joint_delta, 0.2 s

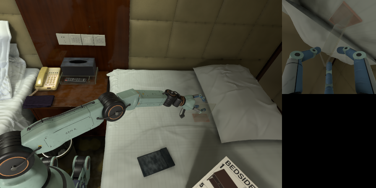R joints 61 73 33 -77 17 7, 353 -852 688, 11 -92 -37, 99 12 -1, 50, tips 0 -33 146, 28 16 146, -28 17 147. Torso joints 17. Base. Camera -297 -386 1444, 70 -9 -71, -6 -100 7

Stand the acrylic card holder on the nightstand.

R498516485494501507501t500500500i500500500m500500500 B500500500
